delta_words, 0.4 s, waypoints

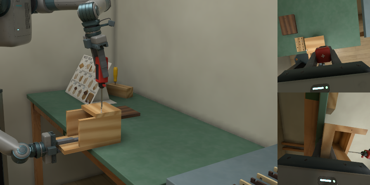R -247 590 1393, 85 0 52, 0 -100 0, 18. L -145 270 1377, 20 97 13, 54 -1 -84, 42. Base. Camera 599, 1 25 97, 100 -3 0

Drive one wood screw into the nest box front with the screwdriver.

R up 2 tipaway 1 tipright 1 close 18 L left 1 down 15 tipaway 0 close 11 B500500500
